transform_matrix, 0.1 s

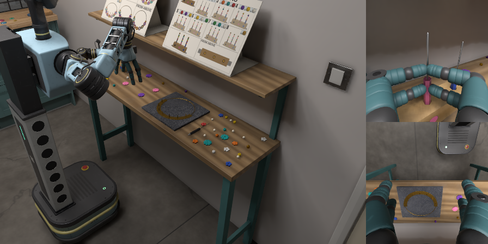R 251 -350 1071, 0 0 -100, 0 100 0, 112, tips 19 -66 131, 19 66 131, -19 66 131, -19 -66 131. L 566 247 904, 86 -51 1, -51 -86 0, 0, tips 19 5 108, 19 -6 108, -19 -8 109, -19 10 109. Base. Camera -412 -1419 1706, 55 59 -58, 73 -68 1
right matrix: -1.000 0.003 -0.003 0.251 0.003 1.000 0.004 -0.350 0.003 0.004 -1.000 1.071; gripper: 0.112; thumb: 0.019 -0.066 0.131; index: 0.019 0.066 0.131; middle: -0.019 0.066 0.131; ring: -0.019 -0.066 0.131
left matrix: -0.006 -0.507 0.862 0.566 0.007 -0.862 -0.507 0.247 1.000 0.003 0.008 0.904; gripper: 0.000; thumb: 0.019 0.005 0.108; index: 0.019 -0.006 0.108; middle: -0.019 -0.008 0.109; ring: -0.019 0.010 0.109
base: 0.000 0.000 0.000

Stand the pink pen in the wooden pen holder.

right matrix: -1.000 0.002 -0.003 0.251 0.002 1.000 0.005 -0.350 0.003 0.005 -1.000 1.071
left matrix: -0.005 -0.506 0.862 0.567 0.006 -0.862 -0.506 0.247 1.000 0.003 0.007 0.897; thumb: 0.019 0.004 0.106; index: 0.019 -0.003 0.106; middle: -0.019 -0.003 0.105; ring: -0.019 0.005 0.106
